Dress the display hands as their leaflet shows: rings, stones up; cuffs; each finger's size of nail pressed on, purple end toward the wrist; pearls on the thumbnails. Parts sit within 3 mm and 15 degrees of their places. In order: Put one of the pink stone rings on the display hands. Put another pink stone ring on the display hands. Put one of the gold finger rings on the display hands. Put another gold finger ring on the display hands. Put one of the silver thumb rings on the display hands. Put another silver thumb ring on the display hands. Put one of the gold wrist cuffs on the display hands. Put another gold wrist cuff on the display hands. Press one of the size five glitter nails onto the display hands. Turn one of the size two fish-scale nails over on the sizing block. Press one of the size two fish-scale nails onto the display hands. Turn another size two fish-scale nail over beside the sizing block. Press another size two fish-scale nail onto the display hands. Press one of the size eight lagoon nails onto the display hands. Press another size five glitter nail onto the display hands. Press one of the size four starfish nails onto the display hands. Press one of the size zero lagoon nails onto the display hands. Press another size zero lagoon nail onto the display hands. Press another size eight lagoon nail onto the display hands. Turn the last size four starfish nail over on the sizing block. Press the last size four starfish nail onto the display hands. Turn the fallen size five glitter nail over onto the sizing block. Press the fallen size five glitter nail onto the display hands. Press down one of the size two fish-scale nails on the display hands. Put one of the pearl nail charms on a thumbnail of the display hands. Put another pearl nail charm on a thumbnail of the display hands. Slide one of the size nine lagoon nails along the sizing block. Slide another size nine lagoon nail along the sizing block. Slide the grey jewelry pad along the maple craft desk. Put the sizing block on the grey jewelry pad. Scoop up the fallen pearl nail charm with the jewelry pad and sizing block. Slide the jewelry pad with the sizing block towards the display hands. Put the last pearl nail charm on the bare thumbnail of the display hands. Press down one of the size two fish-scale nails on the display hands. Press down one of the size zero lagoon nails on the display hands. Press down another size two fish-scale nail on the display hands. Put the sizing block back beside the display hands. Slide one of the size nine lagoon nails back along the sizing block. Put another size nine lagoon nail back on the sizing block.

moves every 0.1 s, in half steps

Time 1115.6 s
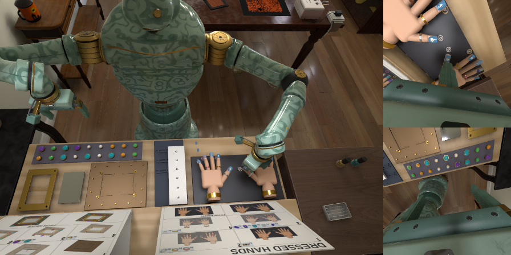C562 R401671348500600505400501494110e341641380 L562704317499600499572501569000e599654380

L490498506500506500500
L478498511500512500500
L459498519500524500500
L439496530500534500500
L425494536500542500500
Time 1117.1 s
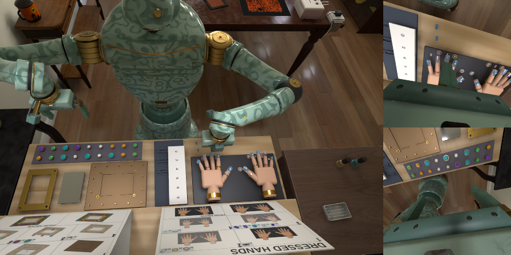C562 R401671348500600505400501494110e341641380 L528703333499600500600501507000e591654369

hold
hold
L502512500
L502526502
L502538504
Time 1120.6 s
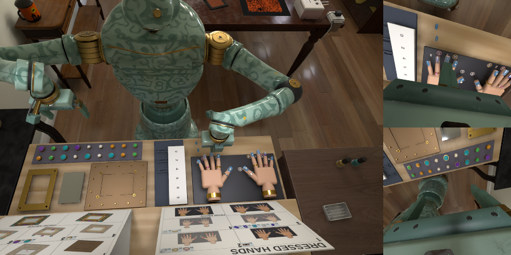C562 R401671348500600505400501494110e341641380 L528703333499600500600501507000e591654369

L502490500
hold
hold
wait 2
L490500496500500500540
L476500491500500500540
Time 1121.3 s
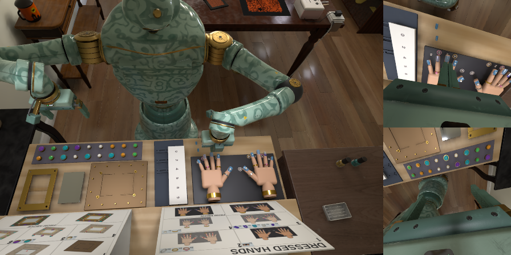C562 R401671348500600505400501494110e341641380 L527703332499600500600501507015e590654368

L455500481500500500540
L439500474500502500540
L427500468500502500527
L421502464502502500500e432506446
L421506464
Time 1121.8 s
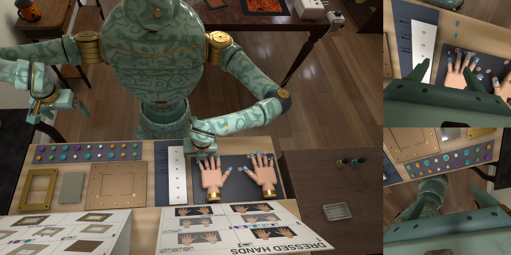C562 R401671348500600505400501494110e341641380 L511703325500600501600500506082e576653355

L425512464
L437524466502500502500
L451536471
L463544475502500502500
L473546481
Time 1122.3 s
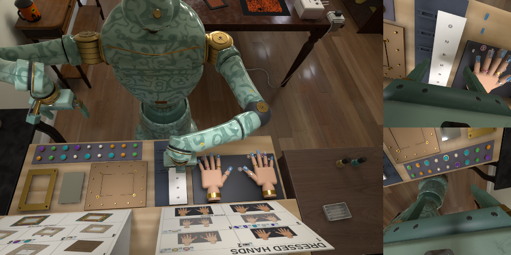C562 R401671348500600505400501494110e341641380 L495711316499600504600501506082e559658347

L486544488
L496540496
L500530500
L500520502500500500500
L500510500
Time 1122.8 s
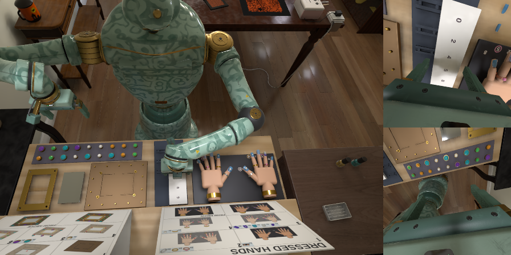C562 R401671348500600505400501494110e341641380 L493720314499600505600501506082e557665346

hold
hold
hold
L502506502
L502514502
L500516502
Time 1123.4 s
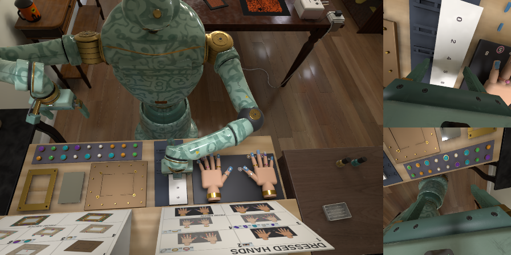C562 R401671348500600505400501494110e341641380 L493722314499600505600501506082e557666347

L500512502e500516502
L500506502
hold
L500500500
L500500500500500500481
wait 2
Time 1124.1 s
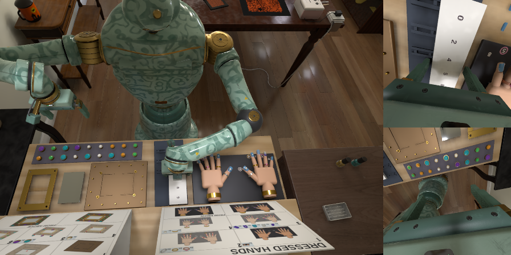C562 R401671348500600505400501494110e341641380 L493724314499600505600501506082e557668347

L500498502
hold
hold
hold
L500498500500500500492
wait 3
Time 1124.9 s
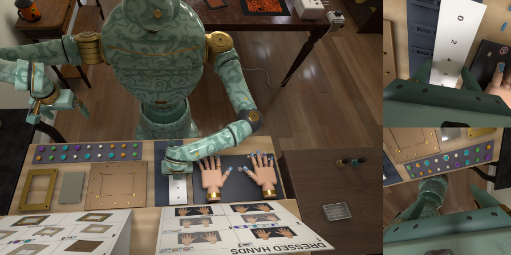C562 R401671348500600505400501494110e341641380 L493724314499600505600501506069e557668347

L500490502
L500482502
L500470502
L500458502
L500456500
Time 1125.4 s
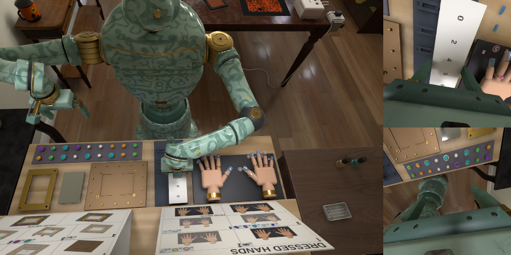C562 R401671348500600505400501494110e341641380 L493717314499600505600501506069e557664346

L500460500
L500472502
L500482502
hold
L500496500
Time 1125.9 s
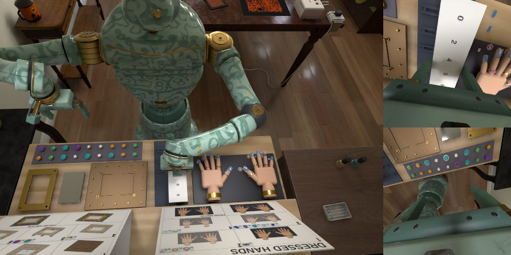C562 R401671348500600505400501494110e341641380 L493712314499600505600501506069e557659346

hold
hold
L504490508498506500500
L511482518496514500500
L519470529496526500500
L529462541496538500500
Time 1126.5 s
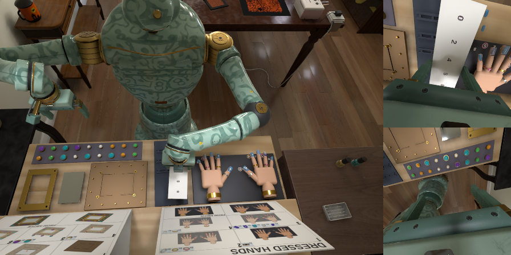C562 R401671348500600505400501494110e341641380 L495708318499600502600501495069e561658347

L543466547496550500500
L555478548498558500500e561508532
L563490548500560500500e563518538
L567496546500558500500e561518542
L569498544502560498500e561518546
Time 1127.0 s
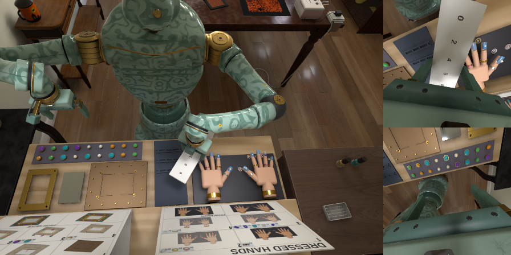C562 R401671348501600505400501494110e341641380 L510703330498600499584501445069e577659357

L569500544502560498500
L569500544502560498500
L569500544500560498500
L569500544500560500500
L569502544502558500500
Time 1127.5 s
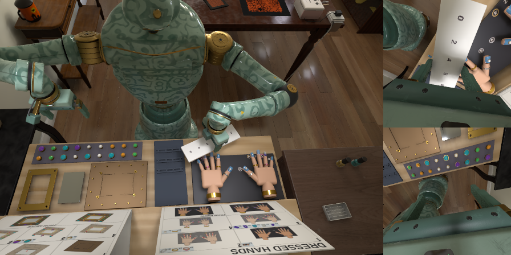C562 R401671348501600505400501494110e341641380 L529703342499600499540500409069e593663373

L569508536502548498500
L567514526500538498500
L563522518500528498500
L556526512500518500500
L544532507500512500500
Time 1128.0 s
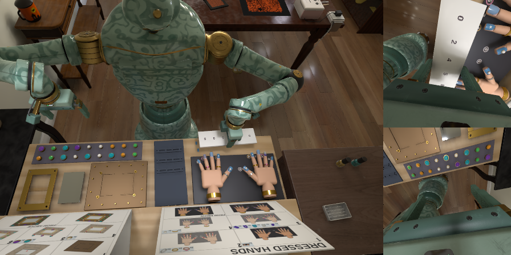C562 R401671348501600505400501494110e341641380 L546708348499600499508499400069e603665392

L528540503
L512544502500502498500
L504544502e498524508
L500544502
L500542500
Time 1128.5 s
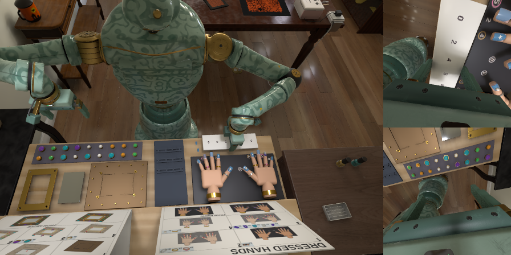C562 R401671348500600505400501494110e341641380 L550720349499600500505500400069e604670396

L500532500
L500520502
L500510502
L500502502
hold
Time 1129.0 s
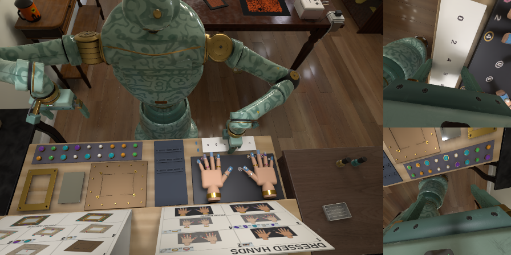C562 R401671348500600505400501494110e341641380 L550726349499600499505500400069e604672397

hold
L500502500
L500506500
L498508502
L498506502
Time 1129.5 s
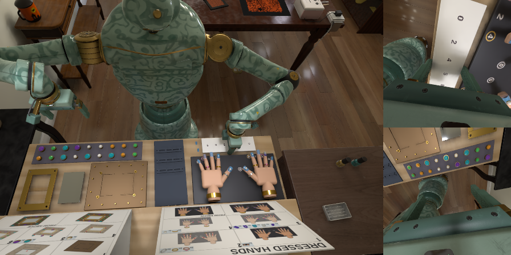C562 R401671348500600505400501494110e341641380 L549727349500600499505500400069e604673397

L500504502
L500502500500500500510
L500500500500500500506
hold
hold
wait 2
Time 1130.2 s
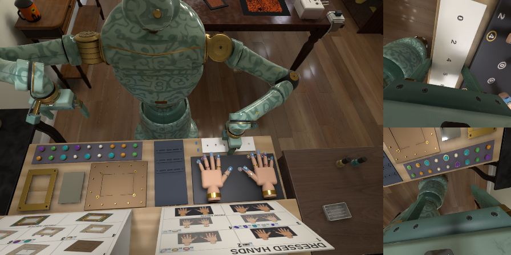C562 R401671348500600505400501494110e341641380 L549728348500600499505499400075e604673397

L500488502
L500476502
L500472502
L500478500
L500488500
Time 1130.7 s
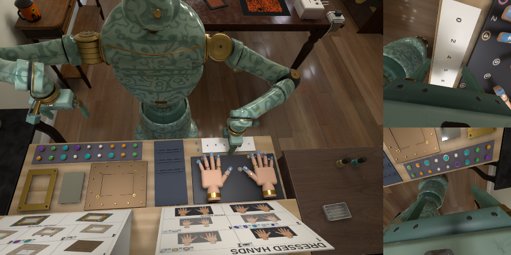C562 R401671348500600505400501494110e341641380 L549723349500600499505499400075e604671397

hold
hold
hold
L490496500500500500460
L478494497500500500460
L458494493500500500461
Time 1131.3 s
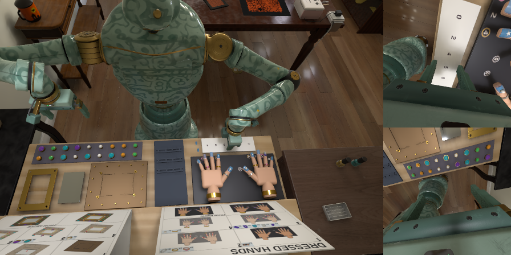C562 R401671348500600505400501494110e341641380 L547722348500600499505499400035e603672395

L440494490
L428500488
L424506486500502502500
L426508484
L428508484500502500500
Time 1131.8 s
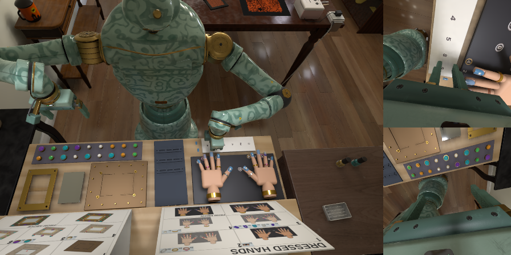C562 R401671348500600505400501494110e341641380 L528723345499600500505500400025e593678377

L436508486
L448506489
L464502495
L480502499
L490500498
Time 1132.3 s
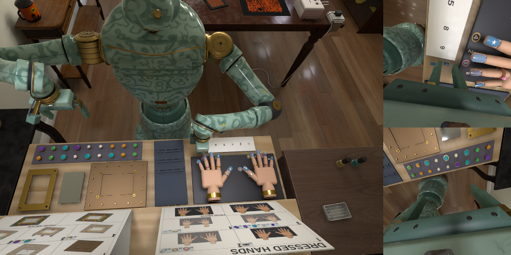C562 R401671348500600505400501494110e341641380 L516724342500600500504500400025e583680367

hold
hold
hold
L500506502500500500495
L500514502
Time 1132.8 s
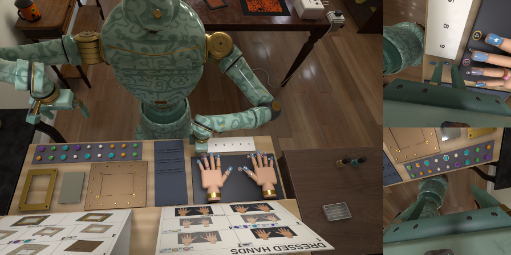C562 R401671348500600505400501494110e341641380 L516725342499600500504500400020e583681367

L500516502
L498514502e498518508
hold
L500502502
hold
hold
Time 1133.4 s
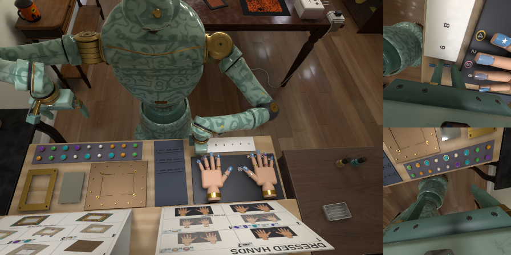C562 R401671348500600505400501494110e341641380 L515728342499600500504500400020e582684368

hold
L500502502
L500506502
hold
hold
L500502500500500500497
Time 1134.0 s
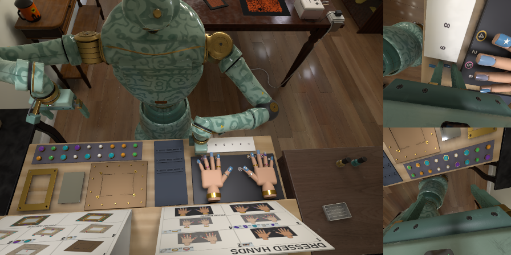C562 R401671348500600505400501494110e341641380 L515728342499600500504500400020e582684369

hold
hold
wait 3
L500502502500500500496
hold
hold
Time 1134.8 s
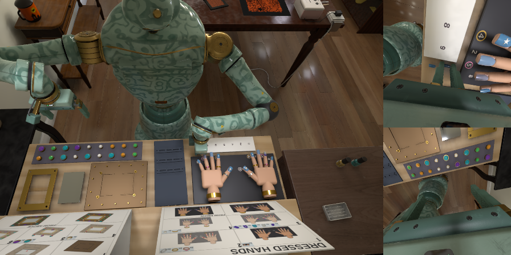C562 R401671348500600505400501494110e341641380 L515728342499600500504500400015e582684369

hold
hold
hold
L500492500
L500482502
L508476502
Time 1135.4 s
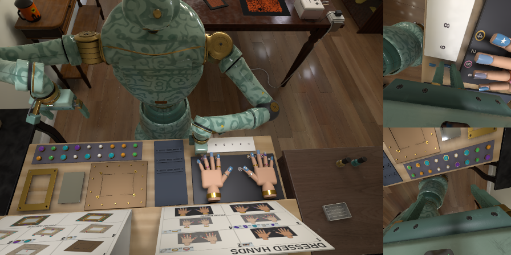C562 R401671348500600505400501494110e341641380 L515727342499600500504500400015e583683368

L518476501
L536484501
L546494501500498500500
L542504503
L528510503
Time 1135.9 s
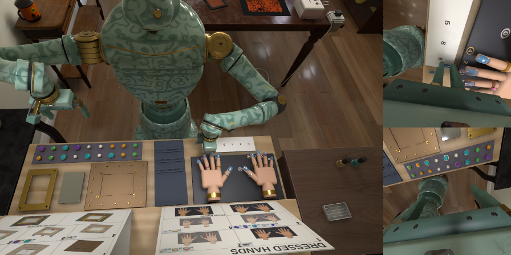C562 R401671348500600505400501494110e341641380 L525724343499600500505500400015e589680374

L514510502
L504508500
L500506500
L500502500500500500504
hold
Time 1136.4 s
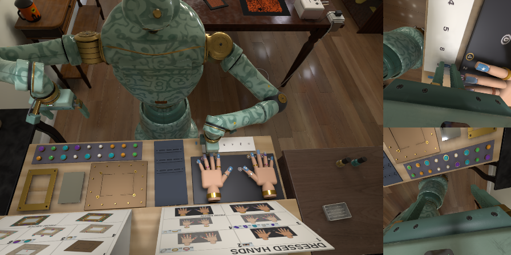C562 R401671348500600505400501494110e341641380 L526726342499600500505500400019e590680376

hold
hold
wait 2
L500490502
L500482502
L500480502
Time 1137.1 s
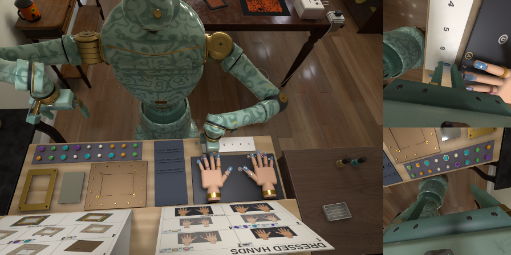C562 R401671348500600505400501494110e341641380 L526724343499600500505500400019e591679375

L500482500
hold
hold
hold
R500496502 L500496502
R500488502e500490504 L500488502e500486502
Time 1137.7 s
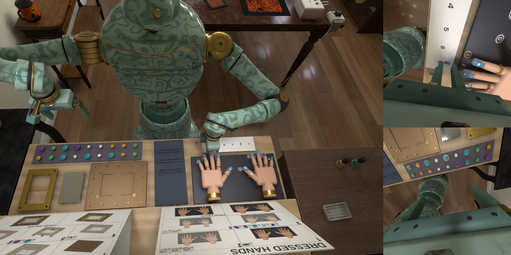C562 R401670348500600505400501494110e341641380 L526722343499600500505500400019e591678375

R500478504e500478506 L500478500498500500500e500466504
R500470504e502468508 L500468502e500452506
R500462504498500500500e502460510 L500460504e500446506
R500454502e504456510 L500452502e498442506
R500448502e504452508 L500448500e498440506
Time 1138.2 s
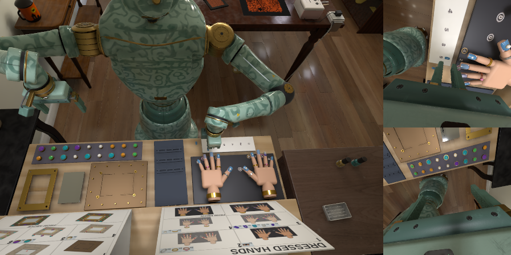C562 R401661349500600504400501494110e342632382 L526712343499600499505499400019e591665376

R500454502e504454508 L500452500e496444508
R500456500e504454510 L500456502e496448508
R500456500e504454508 L500458500e496450508
R500456502e502454510 L500458500e496452508
R500460502e502456510 L500460502e496454508
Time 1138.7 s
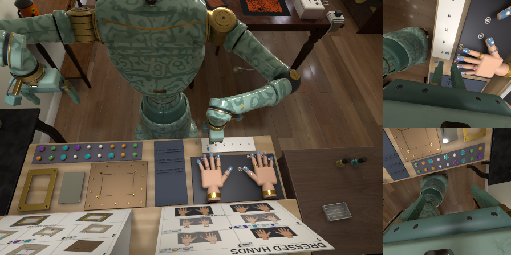C562 R401648349500600504400501494110e343619384 L526700343499600499505499400019e590650378

R500464500e502458510 L500462502e496456508
R500462500e502452510 L500460500e496454508
R500458502e502448512 L500458500e496452508
R500458502e502452510 L500458502e496454508
R498458500e502452510 L500458502e496454508
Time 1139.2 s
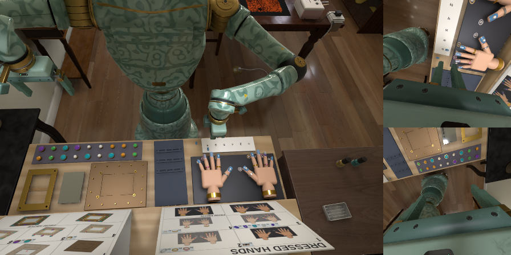C562 R401638349500600504400501494110e344605387 L526689343499600499505499400019e589637380

R498458498e502450510 L500458500e496452508
R500456500e504446510 L500456500e496450506
R502456502e504448508 L500458500e496452506
R502456500e504448508 L500458500e496452506
R500458500e504448508 L502458502e496452506
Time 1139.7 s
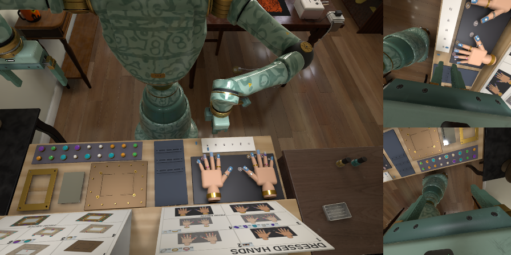C562 R401626349500600504400501494110e345591389 L526677343499600499505499400019e588624382

R498460500e502452508 L502460502e498454506
R500462500e502454506 L500460500e496456504
R500462500e502454506 L500460500e496454504
R500464500e502458504 L500464500e496456504
R500472500502500500500e502466502 L500472500e496462504
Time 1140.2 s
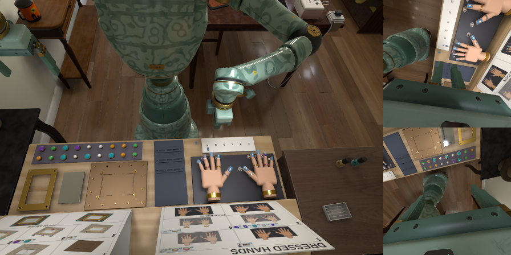C562 R401615348500600504400501494110e345578391 L526667343499600499505499400019e587612384

R500482500e502476500 L500482502e496472502
R500490500 L500492500
hold
hold
hold
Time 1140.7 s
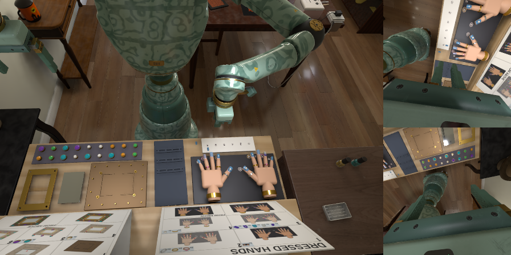C562 R401613348500600505400501494110e346575391 L526665342499600499505499400019e587608384

hold
L498506504500506496496
L494516506496514490500
L490532510491528482500
L486546514489542476500
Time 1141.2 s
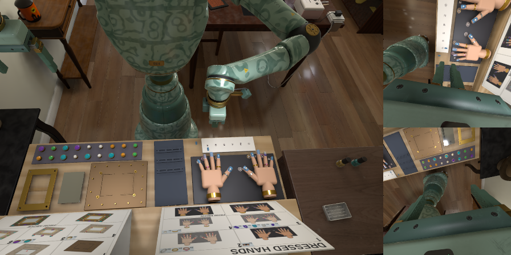C562 R401613348500600505400501494110e346575391 L525670344508600495489495401015e584610382

L481558519487552472500
L481564519483556468500
L481566519483558466500
L481564521483558466500
L481566521479556467500
